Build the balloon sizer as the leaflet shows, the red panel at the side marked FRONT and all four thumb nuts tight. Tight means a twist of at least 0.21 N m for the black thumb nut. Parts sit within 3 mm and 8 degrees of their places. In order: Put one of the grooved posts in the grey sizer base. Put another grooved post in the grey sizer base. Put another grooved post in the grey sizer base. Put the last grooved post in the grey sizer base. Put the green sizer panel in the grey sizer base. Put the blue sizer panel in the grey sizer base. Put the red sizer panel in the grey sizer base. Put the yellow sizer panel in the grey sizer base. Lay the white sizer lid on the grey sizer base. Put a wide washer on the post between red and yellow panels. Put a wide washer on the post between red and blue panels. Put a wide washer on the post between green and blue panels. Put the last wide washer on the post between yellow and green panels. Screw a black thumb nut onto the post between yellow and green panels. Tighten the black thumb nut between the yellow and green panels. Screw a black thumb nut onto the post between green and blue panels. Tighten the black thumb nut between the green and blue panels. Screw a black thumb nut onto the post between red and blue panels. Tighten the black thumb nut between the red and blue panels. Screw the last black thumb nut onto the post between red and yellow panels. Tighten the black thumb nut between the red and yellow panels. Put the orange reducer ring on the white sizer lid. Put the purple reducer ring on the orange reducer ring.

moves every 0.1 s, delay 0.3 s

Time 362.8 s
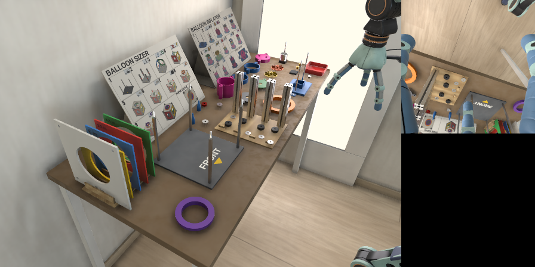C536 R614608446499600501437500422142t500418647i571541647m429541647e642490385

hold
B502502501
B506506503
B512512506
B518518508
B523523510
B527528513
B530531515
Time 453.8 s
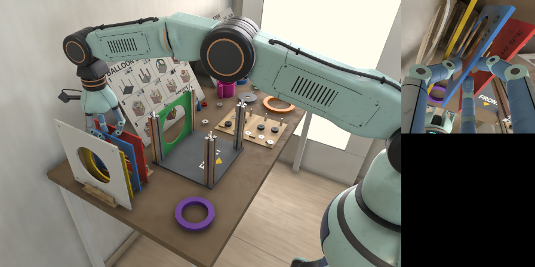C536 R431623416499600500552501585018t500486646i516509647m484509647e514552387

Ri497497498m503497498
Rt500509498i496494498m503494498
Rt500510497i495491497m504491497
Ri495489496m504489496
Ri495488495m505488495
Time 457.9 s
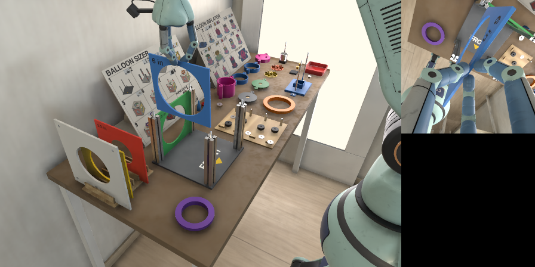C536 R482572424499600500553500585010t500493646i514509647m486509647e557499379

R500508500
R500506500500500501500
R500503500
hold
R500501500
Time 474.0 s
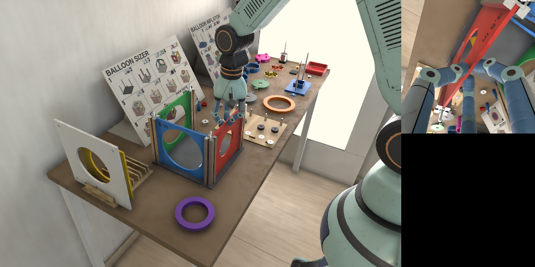C536 R517624432498600502415497553010t500493646i513509646m486509647e561499387

R501498500t500499500i501500500m499500500
R500498500t500496500i503500499m497500499
R500495500t500495500i505501500m495501500
R499491499t500486500i509503500m491503500
R494484498499498500500t500489501i508503500m492503500
R487479497499494500500i503500500m498501500
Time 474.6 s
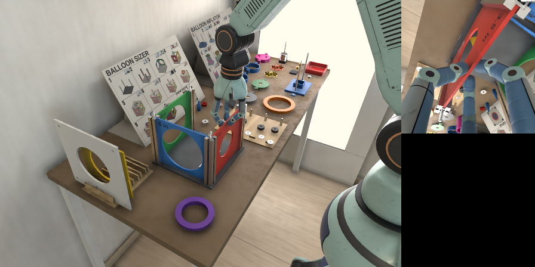C536 R517623432497600502415497553014t500491646i514511647m485511647e561499386

R475481494498487501500i498499500m503498500
R464487490497480501500t500499500i497498500
R456493489497476502500
R453498488497474503500
R451501487497472503500
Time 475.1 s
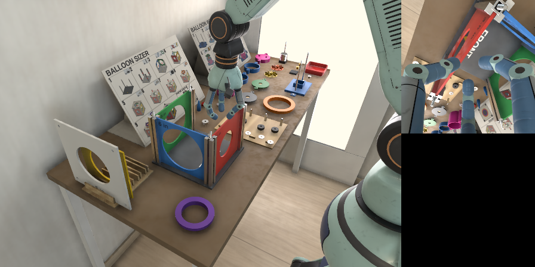C536 R511615430497600501410497544031t500479647i521512647m478513647e562498384

R451502487497473504500
R451502487498473505500
R452501487498474505500
R452501487498474506500
R452502488498474506500
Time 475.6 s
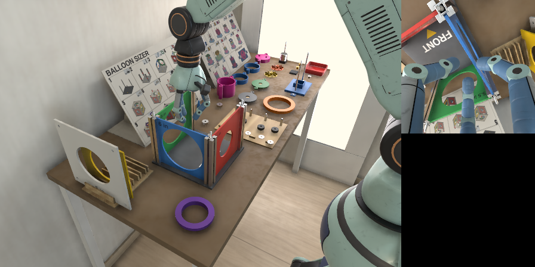C536 R483613422494600492401493491028t500478647i519511647m481511647e547507386

R452502488498474506500
R451503487498474507500
R452502487499475507500
R452502487499475507500
R454502488499479506500
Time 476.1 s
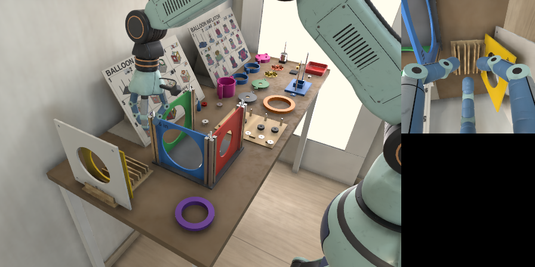C536 R456614415490598485419483444028t500478647i519511647m481511647e532521388

R459503490500485505500
R469502492500492504500
R480501495500497502500
R491500498
hold
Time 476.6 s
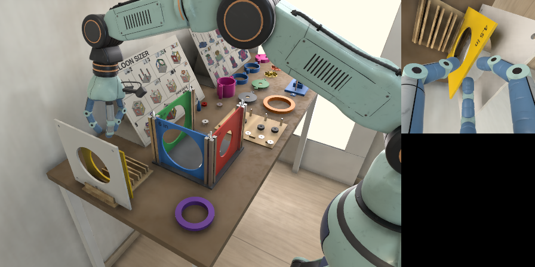C536 R431615408488597480448476418028t500478647i519511647m481511647e518542388

hold
hold
hold
R500503500
R500507500
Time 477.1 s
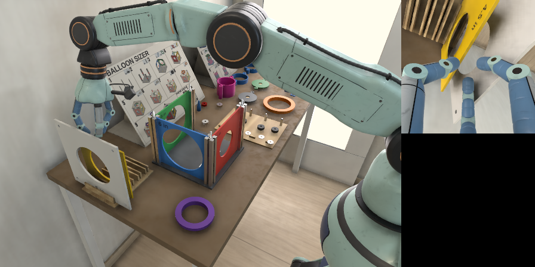C536 R428615407487597480449476417028t500478647i519511647m481511647e517546388

R500513500499500501500
R499518501500500501500
R500517501503500499500
R501514501505500497500
R501508501508500495500
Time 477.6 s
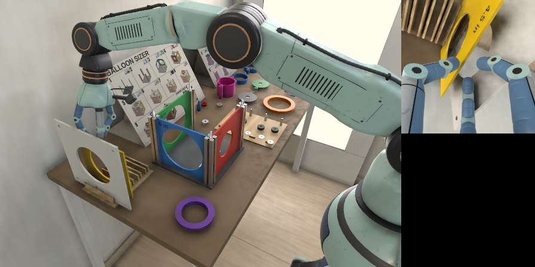C536 R428619407486597479449475418028t500478647i519511647m481511647e517546389

R501503502511500493500
R501500502510500494500
R501500501506500496500
R501500501503500498500
hold
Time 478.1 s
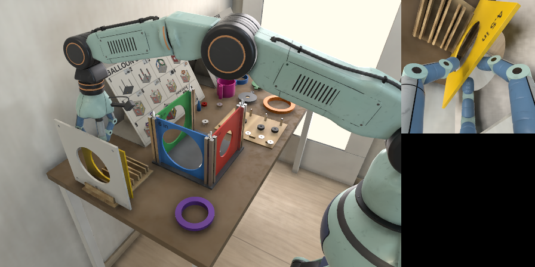C536 R428624408495600494448492415028t500478647i519511647m481511647e513551385

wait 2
Rt500507500i495497500m505497500
Rt500510498
Rt500511498i495497500m505497500
Rt500512496
Rt500511496
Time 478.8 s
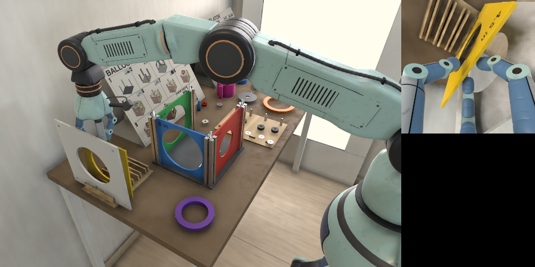C536 R429624409497600496448495415025t500479647i518511647m482510647e513552384

Rt500511496
Rt500510496i499497499m501497498
Rt500511496i498495499m502495498
Rt500511495i498492498m502492497
Ri498490498m502490497
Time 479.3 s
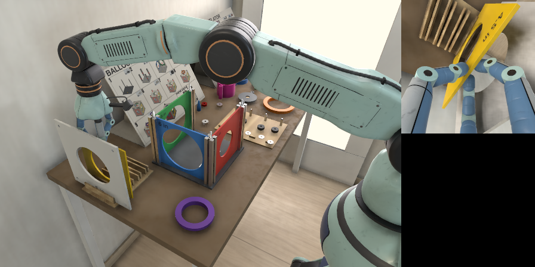C536 R429624409497600496448495415011t500493644i514510647m486510647e513552384

Ri497489496m504489496
hold
R500499500
R500495500
R500489500
R502478501
R506468503
R512461506
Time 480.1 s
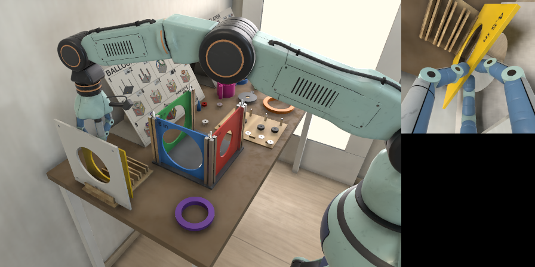C536 R429623409497600496448495415010t500494645i514510647m486510647e513551384

R518457508
R524455511
R527457513
R530459515
R532462517
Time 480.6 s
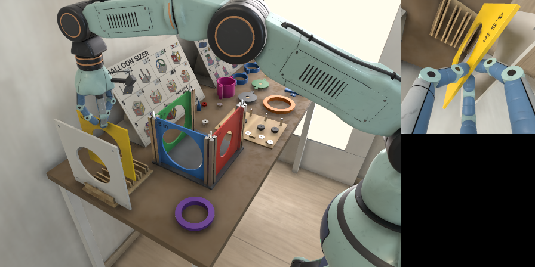C536 R434605411496600497448495415010t500494645i514509647m486510647e518540385

R534464519
R535467521
R536469523
R537472524
R538478526
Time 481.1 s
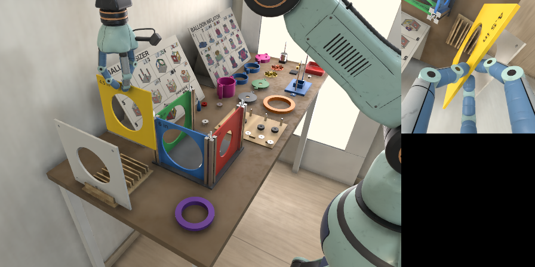C536 R453582421496600497448495415010t500494645i514509647m486510647e535517386

R538484529
R539491531
R540497533
R539500534
R539502534
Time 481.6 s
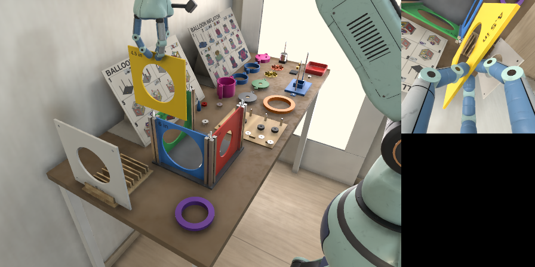C536 R471570434496600496448495415010t500494645i514509647m486510647e546509388

R540503535
R539503534
R538503533
R535503530
R526502522
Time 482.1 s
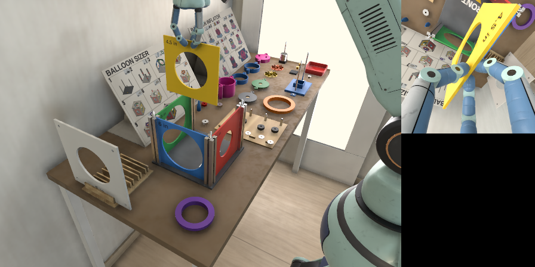C536 R496571455496600496448495415010t500494645i514509647m486510647e558505394

R515502513
R507501506
R502500502
hold
hold
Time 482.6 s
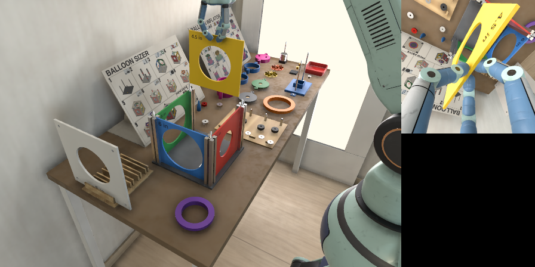C536 R510572467497600497448495415010t500494645i514509647m486510647e562505398

R500502500
R500504500
R500506500500501500500
R499508500
R499510501
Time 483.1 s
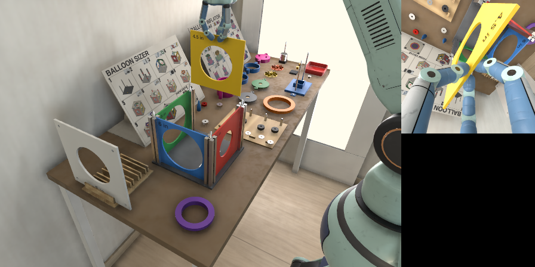C536 R510572467497600497448496415010t500494645i514509647m486510647e562505399

R500510501
R501507500
R500504500
hold
hold
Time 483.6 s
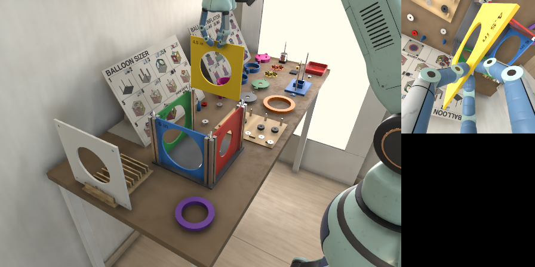C536 R510577467497600497447496415010t500494645i514509647m486510647e561505399

hold
R500500499
R500502499500500499500
R500503499
R500504499
R500504500
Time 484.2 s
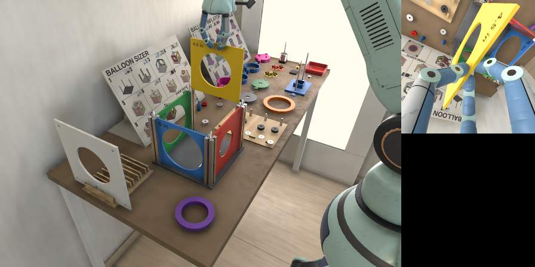C536 R510578467497600497447496415010t500494645i514509647m486510647e561506399

R500504500
hold
hold
R500500500
hold
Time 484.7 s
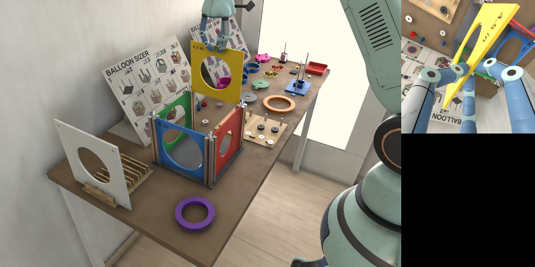C536 R510580467498600497447496415010t500494645i514509647m486510647e561506399

hold
R500503500
R500508500
R500518501
R500529500
R500537500501499501500
R500541500
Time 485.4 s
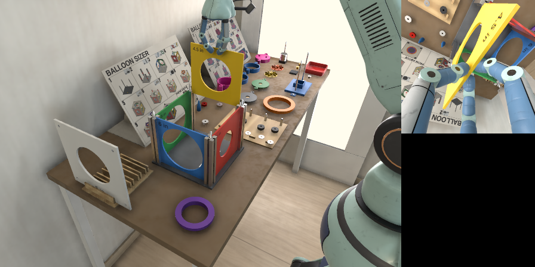C536 R510582467498600497447496415010t500494645i514509647m486510647e561506399

R500544499500500500500
R499544499
R499543500501500500500
R500540500
R500532499
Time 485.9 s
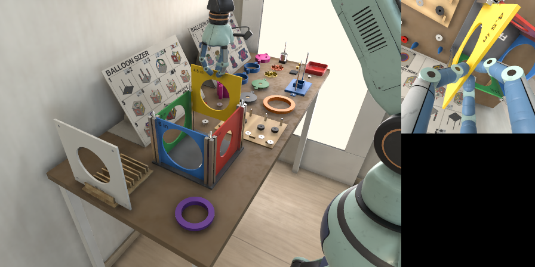C536 R510605467497600497447496415010t500494645i513509647m486509647e557511404

R500523500
R500514500
R501507500
hold
hold
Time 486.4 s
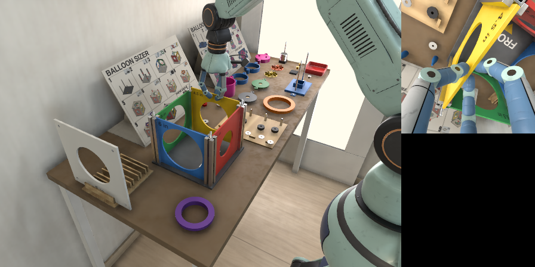C536 R509622467497600498448497415010t500494645i513509647m486509647e554516408

R500500500t500508496i500499500m500499500
Rt500503499
R500499500t500499500i501500500m499500500
R500498500t500496500i503500500m497500500
R500495500t500495500i505501500m495501500
R499491499t500478500i516507499m484507499
R496482497498500501500t500470500i523512499m477512499
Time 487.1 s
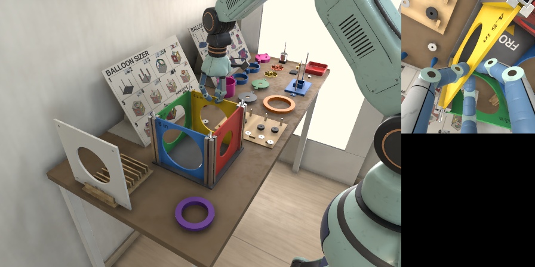C536 R509624467497600498448497415012t500493646i514511647m486511647e554516408

R490475492496500502500t500466501i530516500m470516500
R481475485491500505500t500470500i524513500m475514500
R473478478486500508500t500480500i514508499m486508499
R467482474482500511500i506503499m495503499
R464485471480500512500
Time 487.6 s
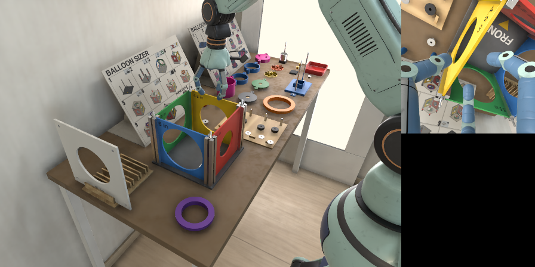C536 R506615464495600494448492415076t500457647i541524647m459524647e555514406

R463488470479500513500
R463489470479500513500
R462490469479500513500
R462490469479500513500
R461491469478500513500
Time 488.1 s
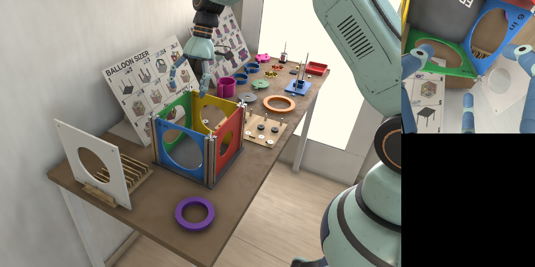C536 R487605448475589461453454425100t500442646i550529646m450529646e551519409

R461493470479500513500
R459497471479500514500
R458500471479500514500
R457504473479500513500
R456507474479501513500
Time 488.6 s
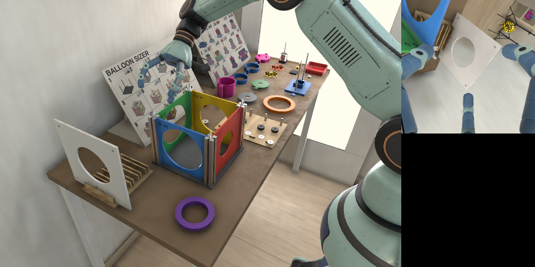C536 R465599431458560432469420449100t500442646i550529646m450529646e543531413

R457512475479501513500
R458517476479501513500
R463524481483501510500
R469528486487501508500
R480524491492501505500
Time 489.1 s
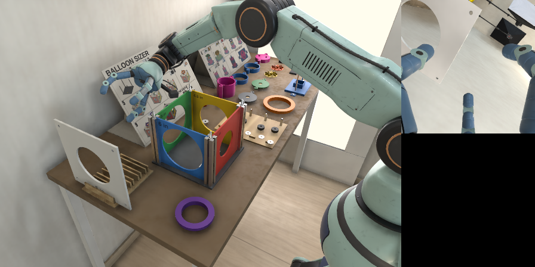C536 R444601417450523417489403480100t500442646i550529646m450529646e532549415

R489518495
R496509498
hold
hold
hold
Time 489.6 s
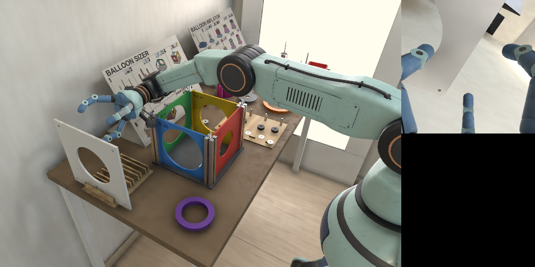C536 R430611410449501414500400499100t500442646i550529646m450529646e524577414

R498501498
R497501495
R495502491499500500500
R493502488
R491502487
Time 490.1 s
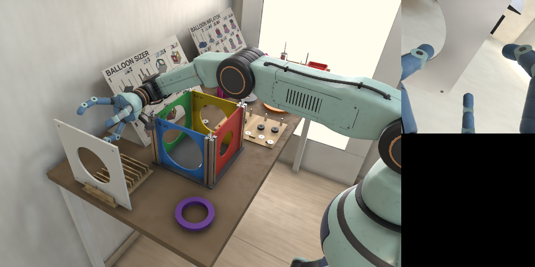C536 R429612409448500415500400499100t500442646i550529646m450529646e524577413

R492501488500501500500
R495501491
R497501494
R498501497
R499500499
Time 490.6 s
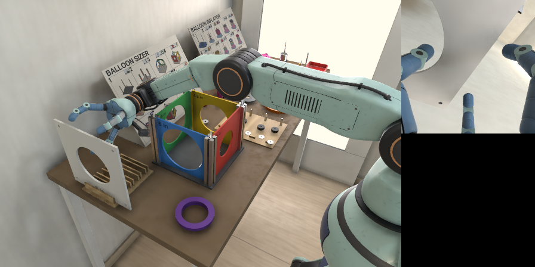C536 R425613403447499415501400500100t500442646i550529646m450529646e522576410

hold
hold
Rt500513500i492495500m509494500
Rt500521501i486492501m514491501
Rt500520500i486492500m514492500
Rt500518500i487493500m512493500
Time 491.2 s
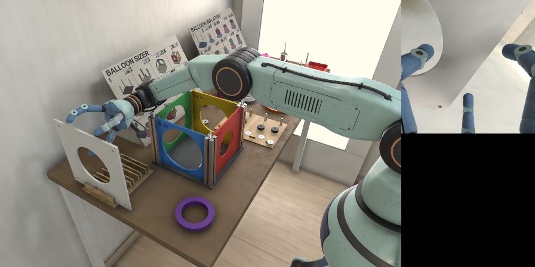C536 R425613402447499415501400500100t500442646i550529646m450529646e521576410

Rt500519498i488493499m512493499
Rt500521496i488491499m512492499
Rt500524494i491491499m510490499
Rt500526492i493490499m507490499
Ri494490499m505490499
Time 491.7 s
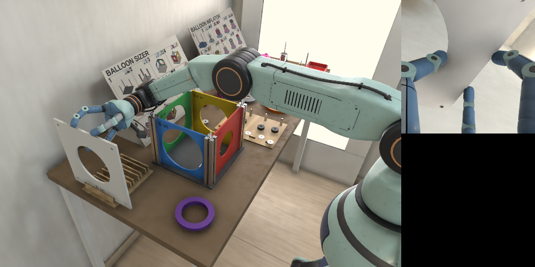C536 R425613402447500415500400500066t500461648i535523647m465523647e521576410

Rt500526491i495489499
Rt500526491m504489499
hold
R500499500
R500495500
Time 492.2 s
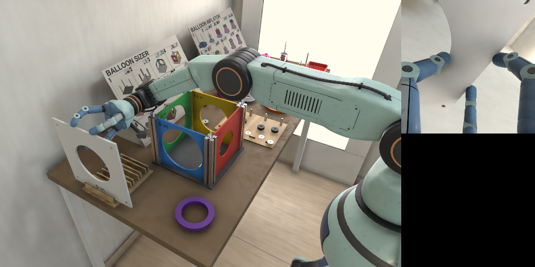C536 R425613402447499415501400501064t500465648i534526648m467525648e521576410

R500488500
R501478502
R502470504501500499500
R504465507502500495500
R506463509502500491500
R507464511503500487500
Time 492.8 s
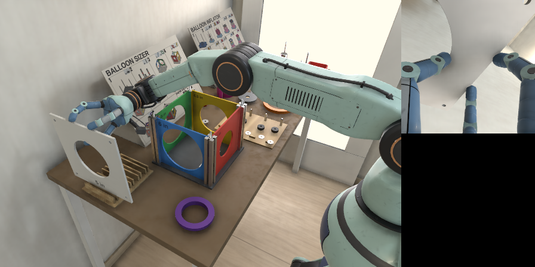C536 R425606402447499415500400500062t500468648i534527648m468525648e522568410

R507466512504501485500
R507466514504502483500
R507468513504502482500
R507469513505502483500
R507469514505503483500
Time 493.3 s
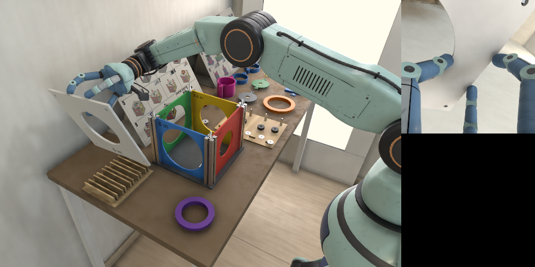C536 R428589407447513416482402496061t500469647i533527648m468526648e526554410

R508470514505504483500
R509472513505505483500
R510476513505506484500
R510482513505506484500
R512490514505506484500
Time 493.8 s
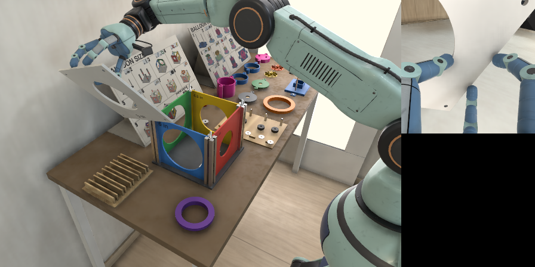C536 R433571416452540422447416489061t500469647i533527648m468526648e531544410

R514500514505507484500
R516506514505508484500
R516510514505508485500
R516514514506508485500
R515516514507508485500
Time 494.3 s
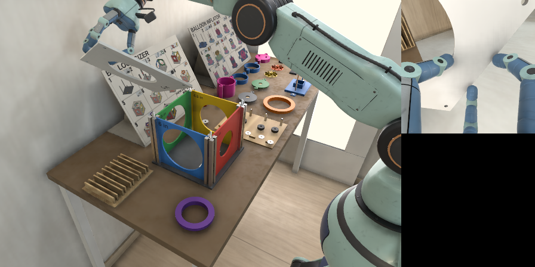C536 R439566423457559432425434490061t500469647i533527648m468527648e532543411

R516517513507509486500
R516518513507510486500
R516518513507510486500
R515519514508510487500
R515519514508511487500
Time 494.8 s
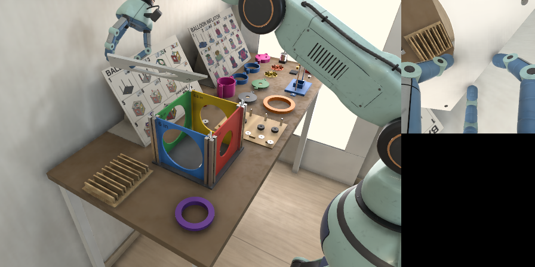C536 R449576432466578447408460500061t500470647i533527648m468527648e535534408

R515519513508511487500
R515518513509511488500
R515518513509512489500
R515518513509512489500
R515519513509512489500
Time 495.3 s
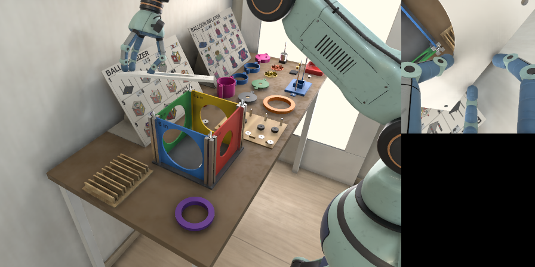C536 R456586440476590463403480514061t500470647i533527648m468527648e537530406

R515520513510512490500
R515520513510512491500
R515520513510513492500
R515521513509512492500
R516521514508509494500
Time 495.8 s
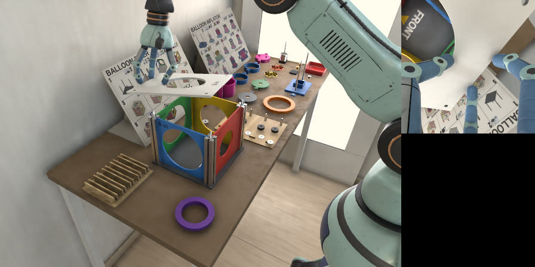C536 R466598449489598486407495537061t500470647i533528648m468527648e539524402

R515521514506506496500
R512517512
R509512508
hold
R501501501
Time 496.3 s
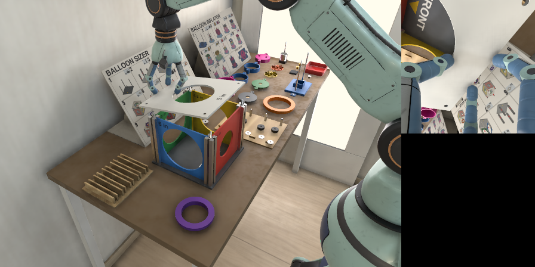C536 R474610457498600501415498552061t500470647i533528648m468527648e539524403

hold
hold
hold
R501499499500501500500
R501499499501501501500
R501500499501500503500
